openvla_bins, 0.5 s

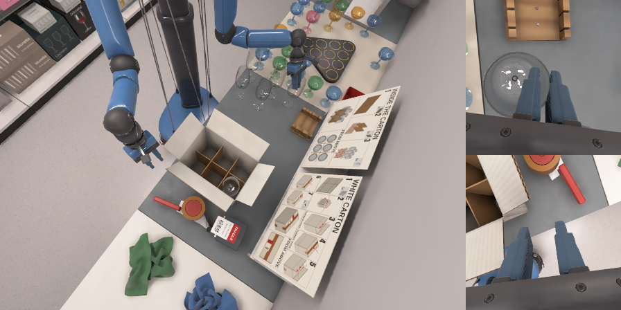R -285 21 804, 15 52 84, -71 65 -27, 30. L 318 -347 1105, 18 70 70, -69 59 -42, 12. Base. Camera 1105, 7 -32 -94

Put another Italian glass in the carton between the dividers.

128 128 128 128 128 128 81 130 120 99 128 128 130 0 128 128 128
